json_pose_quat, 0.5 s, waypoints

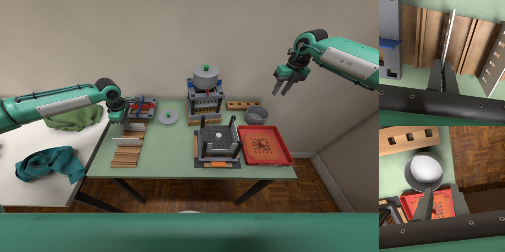R 657 -414 185, 1 0 -100, -1 -100 0, 30. L 569 304 54, 0 0 -100, -100 2 0, 3. Base. Head 0 50. Camera 132 0 574, 64 0 -77, 0 -100 0
{"right": {"position": [0.657, -0.414, 0.185], "rotation": [0.000, 1.000, -0.006, 0.004], "gripper": 0.030}, "left": {"position": [0.569, 0.304, 0.054], "rotation": [0.000, -0.701, 0.713, -0.002], "gripper": 0.003}, "base": [0.000, 0.000, 0.000], "head": [-0.001, 0.874]}

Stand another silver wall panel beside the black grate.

{"left": {"position": [0.569, 0.303, 0.076], "rotation": [0.001, -0.701, 0.713, -0.002], "gripper": 0.000}}
